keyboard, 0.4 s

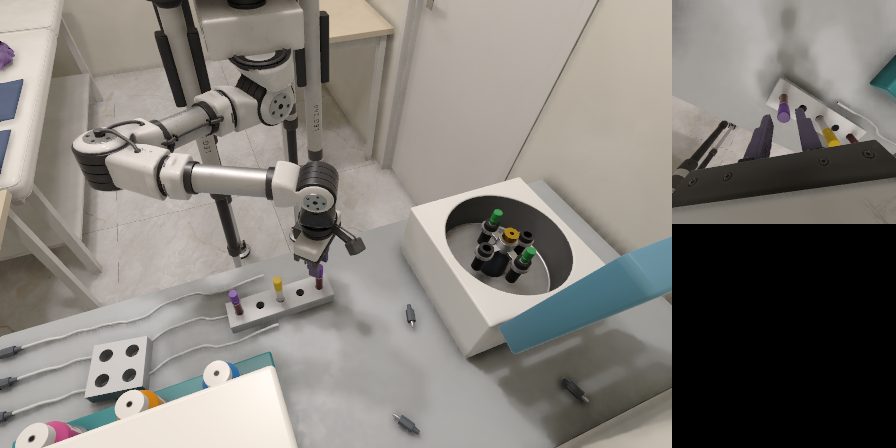R -18 655 431, 0 100 0, -41 0 -91, 32. Base. Camera 775, 2 77 64, 100 -3 0

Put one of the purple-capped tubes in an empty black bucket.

> f15 x19
